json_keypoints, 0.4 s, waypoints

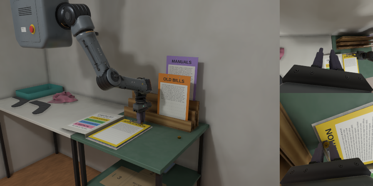R 396 -346 35, 1 0 -100, -100 10 -1, 23. L 451 87 426, 46 -18 -87, -20 -98 10, 24. Base. Camera -675 -1194 595, 75 60 -26, 62 -78 -1
{"right": {"points": [394.8, -345.4, 154.5, 416.8, -347.7, 34.7, 374.3, -343.6, 34.4]}, "left": {"points": [395.4, 108.6, 530.5, 446.6, 65.4, 428.6, 455.3, 108.0, 424.3]}, "base": [0.0, 0.0, 0.000]}

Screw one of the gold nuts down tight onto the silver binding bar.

{"right": {"points": [395.6, -346.3, 153.1, 408.9, -337.9, 33.1, 381.5, -353.8, 33.1]}, "left": {"points": [395.5, 108.6, 530.6, 446.7, 65.5, 428.6, 455.4, 108.1, 424.3]}, "base": [0.0, -0.2, 0.000]}
